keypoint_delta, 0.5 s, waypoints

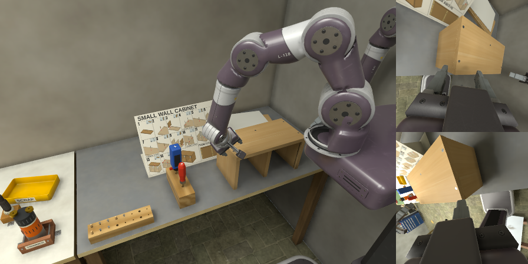R 513 619 922, -57 82 -2, 80 56 19, 0. L 124 610 771, 35 73 58, 77 -58 27, 66. Base. Camera 1659, -1 57 82, 100 2 0

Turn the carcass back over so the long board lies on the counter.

R495504513501501497501501497 L495504512501501499502501498 B502500500
